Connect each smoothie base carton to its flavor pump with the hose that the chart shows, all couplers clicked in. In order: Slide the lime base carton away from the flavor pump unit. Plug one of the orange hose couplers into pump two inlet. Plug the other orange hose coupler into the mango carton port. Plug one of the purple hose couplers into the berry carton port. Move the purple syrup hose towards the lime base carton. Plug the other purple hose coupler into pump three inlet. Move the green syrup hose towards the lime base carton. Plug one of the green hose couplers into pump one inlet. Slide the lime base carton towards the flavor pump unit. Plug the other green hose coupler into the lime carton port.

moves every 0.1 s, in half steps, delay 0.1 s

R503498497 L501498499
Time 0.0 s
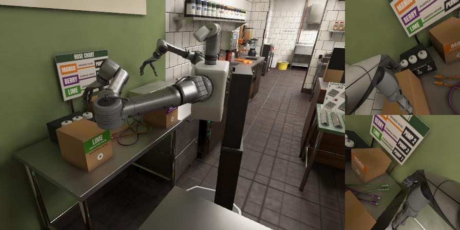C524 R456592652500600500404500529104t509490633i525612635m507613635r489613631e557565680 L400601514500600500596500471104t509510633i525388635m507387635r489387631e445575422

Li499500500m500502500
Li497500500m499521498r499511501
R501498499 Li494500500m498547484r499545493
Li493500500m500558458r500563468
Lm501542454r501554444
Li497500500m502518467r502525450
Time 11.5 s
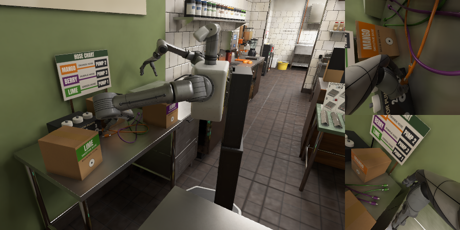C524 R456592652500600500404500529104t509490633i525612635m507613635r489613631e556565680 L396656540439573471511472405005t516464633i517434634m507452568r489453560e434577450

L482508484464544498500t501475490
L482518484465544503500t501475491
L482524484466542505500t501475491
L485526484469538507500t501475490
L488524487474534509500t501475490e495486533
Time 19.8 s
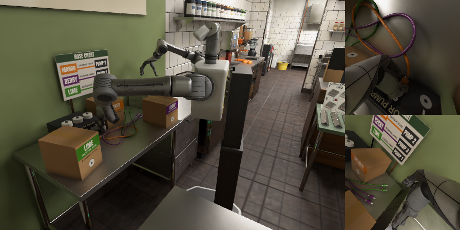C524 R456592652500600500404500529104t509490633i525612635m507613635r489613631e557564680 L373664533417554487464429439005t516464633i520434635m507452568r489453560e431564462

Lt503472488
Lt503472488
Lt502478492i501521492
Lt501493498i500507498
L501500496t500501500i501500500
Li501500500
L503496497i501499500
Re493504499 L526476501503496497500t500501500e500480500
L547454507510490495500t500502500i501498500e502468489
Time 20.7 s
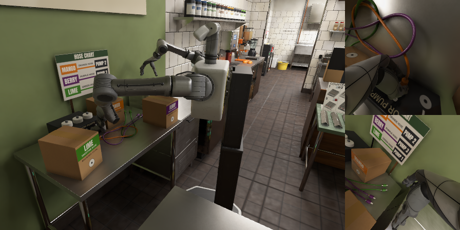C524 R456592652500600500404500529104t509490633i525612635m507613635r489613631e557564680 L373664533417554487464429439008t516466633i520432635m507452568r489453560e431564462

L547448513521476492500t499503500i500497500
L536458516532464488500t499505500i499496500m500501504r500502504
L525468517539456486500i497497500m500501506r500501505
L524474516540456488500t499503500m500500506r500501506
L522480514541456493500t500502501i498499500m500500507r500501506
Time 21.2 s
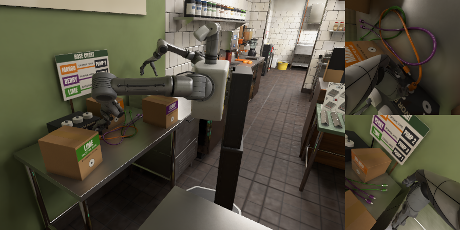C524 R456592652500600500404500529104t509490633i525612635m507613635r489613631e557564680 L383654537425564481475447419014t515471633i519427635m507453571r489455563e433562454

L522484517542456498500i499499500m500500506r500501505
L522494517541456502500m500500502r500502504
L519506517541456505500m499500502
L515520522542456507500i499500500
L511528523539456510500m500500502
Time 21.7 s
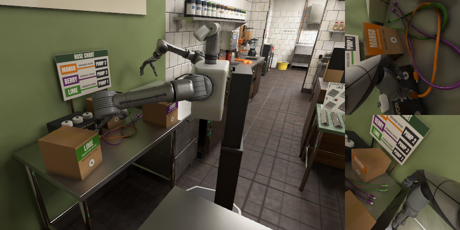C524 R456592652500600500404500529104t509490633i525612635m507613635r489613631e557564680 L389652541436574478510480403017t515473634i517426635m507453578r489457571e436579446

L507532525535458512500e523602523
L501532525529464512500m500500501
L497526521522472511500
L497520516515480510500
L499512507509488508500
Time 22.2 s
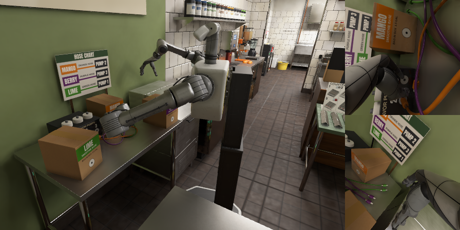C524 R456592652500600500404500529104t509490633i525612635m507613635r489613631e557564680 L390659548438575478543509410017t515473634i516426635m507453580r489457571e441602450

L500504503
hold
hold
hold
L494524500
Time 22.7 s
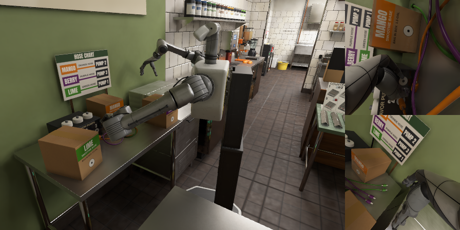C524 R456592652500600500404500529104t509490633i525612635m507613635r489613631e557564680 L389661549436574477547514413017t515473634i516426635m507453580r489457571e442607453

L487546502
L489556501
L497548497
L512532489e510518501
L526514483e506508490
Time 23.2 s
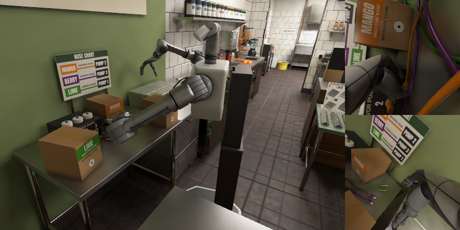C524 R456592652500600500404500529104t509490633i525612635m507613635r489613631e557564680 L387672549437574477547513413017t515473634i516426635m507453580r489457571e445612455

L533504478e507506483
L530502478e507506483
L508500494e501502499
L485500508e495500517
L481500512e496500520
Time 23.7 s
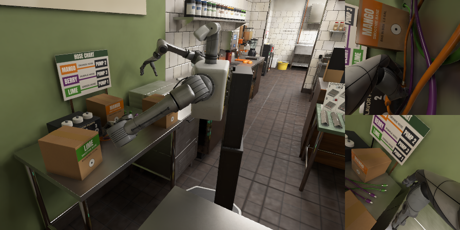C524 R456591652500600500404500529104t509490633i525612635m507613635r489613631e557564680 L392673547436574478547514413017t515472634i516426635m507453580r489457571e446614451

L489500503e498500511
Le499500504
L500500497501500501500
hold
hold
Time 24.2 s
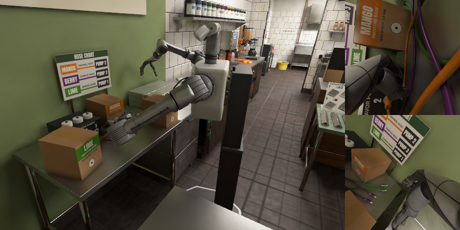C524 R456592652500600500404500529104t509490633i525612635m507613635r489613631e557564680 L390673548436574477547514413017t515473634i516426635m507453580r489457571e446613453

hold
hold
hold
L498484496500494500500t500499499
L495470493500488500500
L492472491499480499500
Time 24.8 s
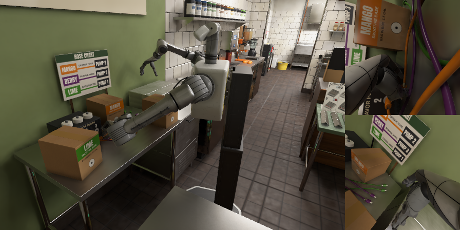C524 R456592652500600500404500529104t509490633i525612635m507613635r489613631e557564680 L390673548436574477547514413017t515473634i516426635m507453580r489457571e446613454

L492488488499474499500
L492496488499470499500
L491500486497470497500e498506536
L491504486496472499500t500501501
L491510486497474500500
